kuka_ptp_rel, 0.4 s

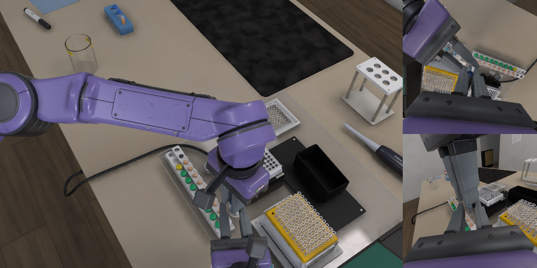R joints 74 55 96 106 138 14 -67, 581 -42 130, 46 87 -18, 88 -47 0, 24. L joints 115 -7 65 45 92 109 -160, 583 -38 164, 0 0 -100, -16 99 0, 13. Torso joints 575. Camera 361 -298 806, 31 52 -80, 85 -53 -1

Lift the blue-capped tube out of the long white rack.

R: PTP_REL {A1 0.08, A2 -0.01, A3 -0.04, A4 0.00, A5 -0.01, A6 0.04, A7 0.07}
R: GRIP(6.4)
L: GRIP(7.7)
